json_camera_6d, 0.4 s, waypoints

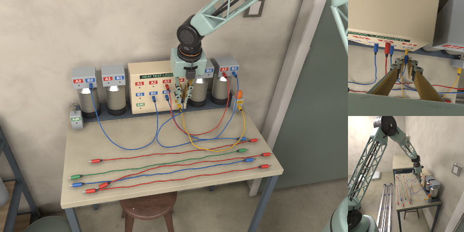R 35 -79 1251, -8 61 79, 98 -11 19, 12. Base. Camera 847, 4 -77 -63
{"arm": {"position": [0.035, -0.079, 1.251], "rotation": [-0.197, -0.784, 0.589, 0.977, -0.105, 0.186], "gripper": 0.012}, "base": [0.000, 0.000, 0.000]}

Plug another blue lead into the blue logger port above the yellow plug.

{"arm": {"position": [0.032, -0.088, 1.263], "rotation": [-0.207, -0.783, 0.587, 0.974, -0.110, 0.197], "gripper": 0.000}, "base": [0.000, 0.000, 0.000]}
